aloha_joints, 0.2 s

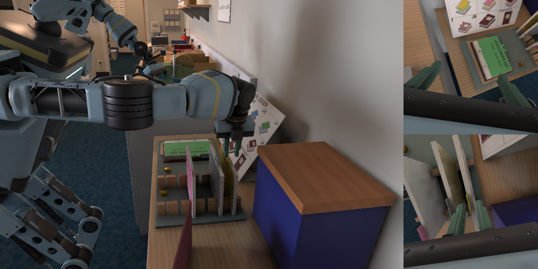R joints 118 26 -97 62 -77 78 -55, 642 -182 193, 1 18 -98, 100 -1 0, 23. L joints 19 132 -19 128 -26 7 -45, 457 372 265, 56 -32 -76, -50 -86 0, 110. Torso joints 408. Base. Camera 445 -911 591, 13 90 -41, 99 -14 1
[0.326, 2.310, -0.333, 2.232, -0.446, 0.124, -0.784, 1.00, 2.058, 0.462, -1.696, 1.089, -1.348, 1.369, -0.964, 0.21, 0.408, 0.000, 0.000, 0.000]

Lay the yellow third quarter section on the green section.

[0.325, 2.310, -0.333, 2.232, -0.446, 0.124, -0.784, 1.00, 2.051, 0.462, -1.697, 1.090, -1.350, 1.362, -0.965, 0.21, 0.408, 0.000, 0.000, 0.000]
